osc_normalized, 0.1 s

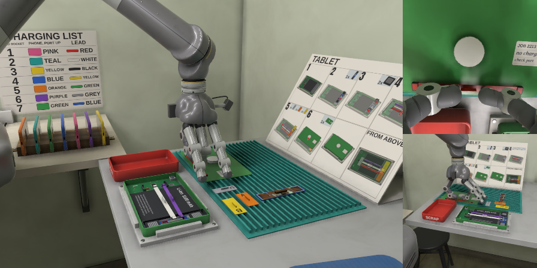R 555 -152 823, -1 -3 -100, -20 -98 3, 19, tips 0 -22 158, 30 125 157, 0 20 160, -30 124 157. Camera 146 -830 1152, 51 81 -31, 85 -53 0

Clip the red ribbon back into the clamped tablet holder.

[0.000, 0.000, 0.000, 0.000, 0.000, 0.000, 0.82, 0.000, 0.040, -0.001, 0.000, 0.000, 0.000, 0.000, -0.026, 0.000, 0.000, 0.000, 0.000]
